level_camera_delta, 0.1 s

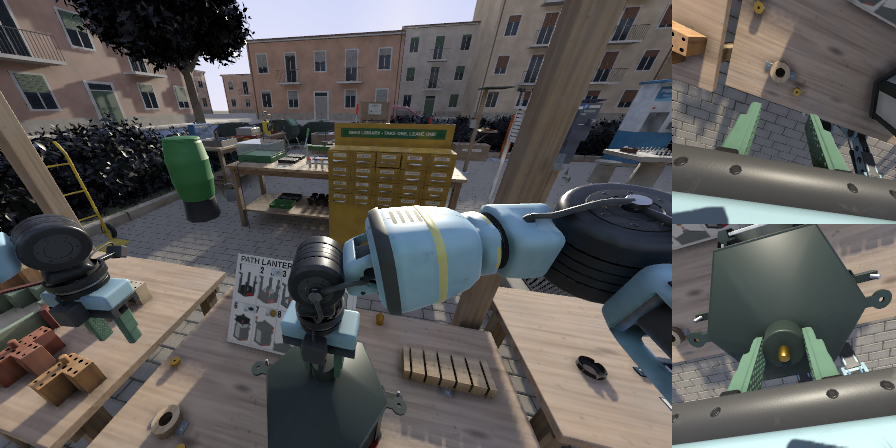R -22 397 230, 0 100 1, 97 0 -23, 41. L -414 384 280, 0 100 1, 100 0 -8, 50. Base. Camera 1434, 0 47 88, 100 0 0

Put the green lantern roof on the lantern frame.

R501499504500500500490 L500500500 B500500500
